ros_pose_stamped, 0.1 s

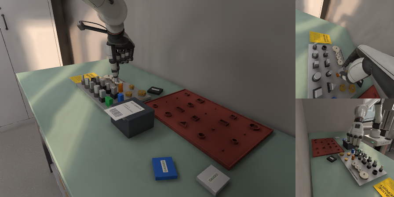R 666 378 114, -1 0 -100, 67 75 -1, 5, tips 21 48 176, 22 83 178, 9 64 89, -14 60 79, -31 59 72. Base. Camera 278 -319 394, 57 68 -46, 78 -63 3
pose: {position: {x: 0.6659, y: 0.3775, z: 0.1142}, orientation: {x: -0.356, y: -0.934, z: 0.001, w: 0.005}}
gripper: {position: 0.0045}
thumb: {thumb_x: 0.0214, thumb_y: 0.0479, thumb_z: 0.1764}
index: {index_x: 0.0223, index_y: 0.0831, index_z: 0.1781}
middle: {middle_x: 0.0095, middle_y: 0.0643, middle_z: 0.0892}
ring: {ring_x: -0.0140, ring_y: 0.0604, ring_z: 0.0795}
little: {little_x: -0.0308, little_y: 0.0590, little_z: 0.0722}
base: {forward: 0.0000, left: 0.0000, turn_left: 0.000}

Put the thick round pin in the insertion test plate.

pose: {position: {x: 0.6535, y: 0.4296, z: 0.1209}, orientation: {x: -0.356, y: -0.935, z: -0.003, w: 0.005}}
gripper: {position: 0.0000}
thumb: {thumb_x: 0.0224, thumb_y: 0.0627, thumb_z: 0.1719}
index: {index_x: 0.0244, index_y: 0.0679, index_z: 0.1730}
middle: {middle_x: 0.0094, middle_y: 0.0642, middle_z: 0.0890}
ring: {ring_x: -0.0142, ring_y: 0.0604, ring_z: 0.0796}
little: {little_x: -0.0301, little_y: 0.0588, little_z: 0.0728}
base: {forward: 0.0000, left: 0.0001, turn_left: 0.000}
